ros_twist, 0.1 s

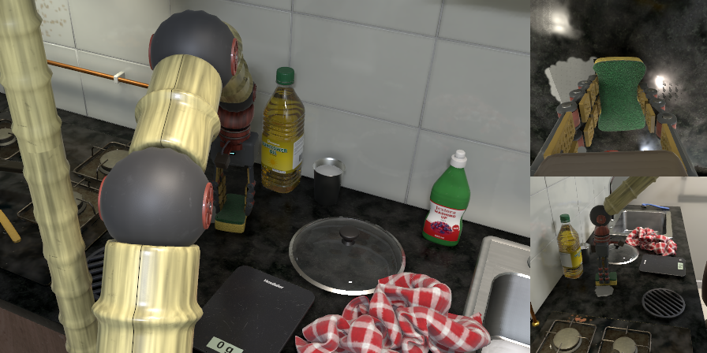R 278 664 35, -1 1 -100, 88 -47 -1, 47. Camera 52 -379 856, 22 79 -57, 97 -26 2

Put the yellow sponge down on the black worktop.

twist: {linear: {x: 0.080, y: -0.061, z: 0.005}, angular: {x: 0.00, y: 0.00, z: 0.00}}
gripper: {position: 0.045}
